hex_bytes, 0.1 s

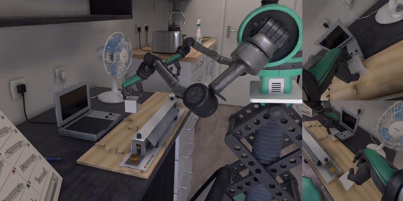R 108 340 1347, 4 94 -35, -100 1 -8, 9, tips 17 30 107, 18 65 108, 6 43 74, -10 40 66, -22 39 59. L -89 393 1131, 0 100 0, 96 0 -27, 33, tips 15 -13 124, 15 -78 125, 7 -44 66, -10 -40 59, -21 -40 54. Base. Camera 511, 0 33 94, 100 0 0

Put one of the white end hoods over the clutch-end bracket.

800800800800800800E868008008008008008008008008008008008008008008006E184B79D80280380CCE5800800800800800800800800800800800800800800800800800800
